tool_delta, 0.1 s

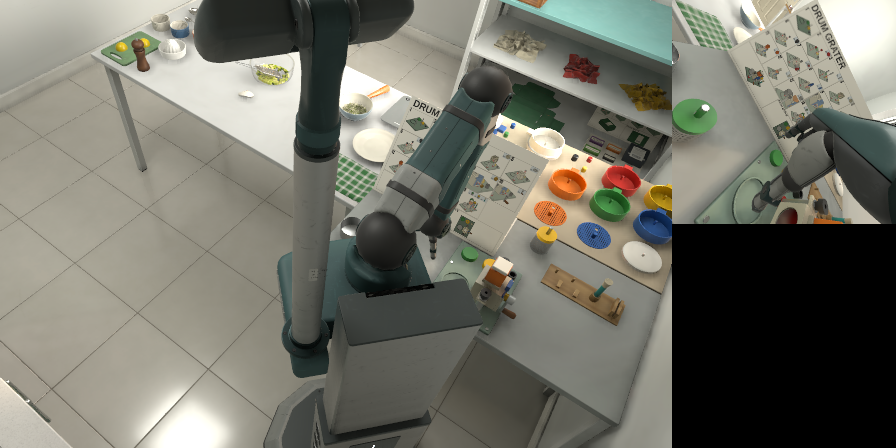R 378 1126 865, 22 97 -7, 37 -2 93, 65, tips 15 -8 124, 15 101 125, 6 43 74. Base. Camera 2150, 6 78 63, 100 -7 0

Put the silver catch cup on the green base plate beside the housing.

R566511509497507491499t500500500i500500500m500500500 B500500500
